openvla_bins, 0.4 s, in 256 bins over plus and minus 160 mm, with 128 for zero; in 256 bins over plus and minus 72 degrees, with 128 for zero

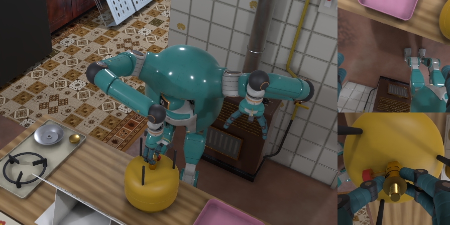R -61 181 1720, -7 75 66, -55 52 -65, 18, tips 0 -19 145, 12 15 147, -12 17 147. L 292 65 1623, -7 75 66, -96 -22 14, 126, tips 0 75 145, 12 -74 147, -12 -74 147. Base. Camera 1524, 7 -74 -66

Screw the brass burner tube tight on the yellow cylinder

128 128 128 128 128 128 69 128 122 128 128 135 128 128 133 128 128 128 128 128 128 128 255 128 128 128 128 128 128 128 128 128 128 128 128
